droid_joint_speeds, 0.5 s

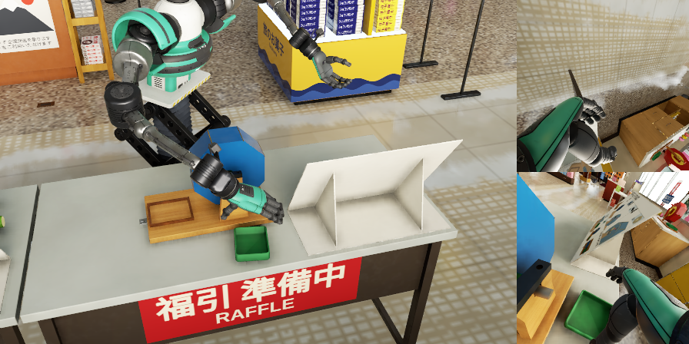R joints 69 67 -65 54 119 -66 -51, 542 -495 100, -11 18 -98, 87 49 -1, 96, tips 15 -24 116, 21 117 117, 4 118 118, -12 118 115, -28 115 94. L joints 105 83 -120 124 23 -38 -119, 553 307 178, 98 -22 0, -4 -17 99, 55, tips 15 -12 124, 21 -82 125, 4 -82 125, -12 -83 121, -28 -85 110. Torso joints 239. Base. Camera 1000 -1415 951, -35 74 -57, 91 42 -1

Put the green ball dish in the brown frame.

[-0.13, -0.09, 0.03, -0.13, 0.05, 0.07, -0.14, 0.00, 0.000, 0.000, 0.000, 0.000, 0.000, 0.000, 0.000, 0.000, 0.000, 0.000, 0.000, 0.000, 0.000, 0.000, 0.000, 0.00, 0.00, 0.00, 0.00, 0.00, 0.00, 0.00, 0.42, 0.000, 0.000, 0.000, 0.000, 0.000, 0.000, 0.000, 0.000, 0.000, 0.000, 0.000, 0.000, 0.000, 0.000, 0.000, 0.000, 0.000, 0.000, 0.000]
